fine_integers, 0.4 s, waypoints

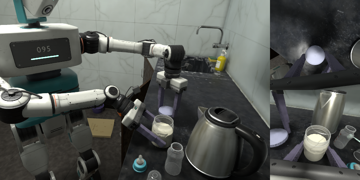R 554 278 29, 68 49 -55, 58 -81 1, 79. L 473 389 61, 1 0 -100, 100 -2 1, 75. Camera 871 -136 482, -69 57 -45, 63 78 3
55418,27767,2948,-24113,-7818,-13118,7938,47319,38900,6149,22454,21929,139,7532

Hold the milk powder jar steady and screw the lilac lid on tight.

55422,27761,2948,-24107,-7830,-13110,7490,49105,36313,13755,19897,24284,15,7048
